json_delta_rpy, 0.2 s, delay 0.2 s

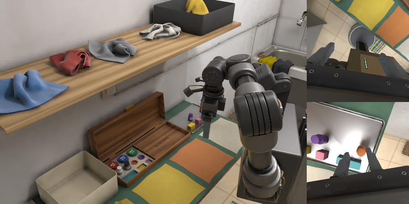R 411 -613 87, 26 3 -97, 10 -99 0, 40. L 274 156 455, 0 0 -100, 1 -100 0, 110. Base. Camera 188 1019 1060, 28 -81 -52, -94 -33 0

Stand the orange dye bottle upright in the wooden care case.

{"right": {"position": {"x": -0.3, "y": -1.1, "z": -2.3}}}
